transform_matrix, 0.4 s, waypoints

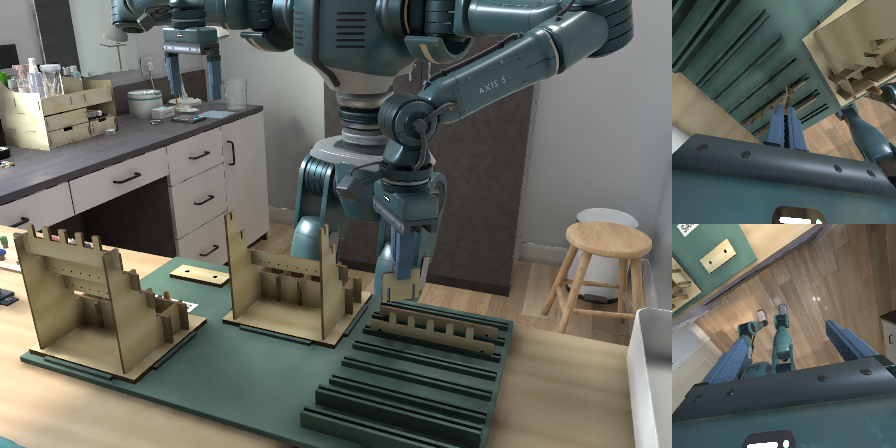R 298 -199 311, 1 0 -100, 0 -100 0, 110. L 420 364 132, 1 0 -100, -58 -81 -1, 3. Base. Camera 1035 727 487, -73 -57 -38, -61 79 -1
right matrix: 1.000 0.001 0.005 0.298 0.001 -1.000 -0.002 -0.199 0.005 0.002 -1.000 0.311; gripper: 0.110
left matrix: 0.813 -0.583 0.011 0.420 -0.583 -0.813 0.004 0.364 0.007 -0.010 -1.000 0.132; gripper: 0.003
base: 0.000 0.000 0.000

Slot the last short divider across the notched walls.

right matrix: 1.000 0.001 0.005 0.298 0.001 -1.000 -0.001 -0.199 0.005 0.001 -1.000 0.312
left matrix: 0.985 -0.175 0.006 0.365 -0.175 -0.985 0.001 0.275 0.006 -0.002 -1.000 0.139; gripper: 0.000
